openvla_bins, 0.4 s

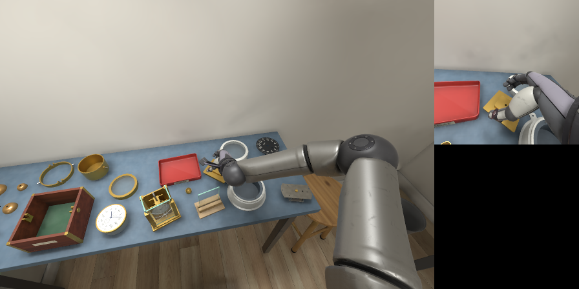R -17 70 723, -53 36 76, 38 -71 60, 57, tips 13 5 105, 20 73 106, 5 74 105, -8 34 55. Base. Camera 692, 0 -67 -74

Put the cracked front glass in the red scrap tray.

94 144 81 133 104 76 67 128 138 128 128 116 128 128 116 128 128 128 128 128 128 128
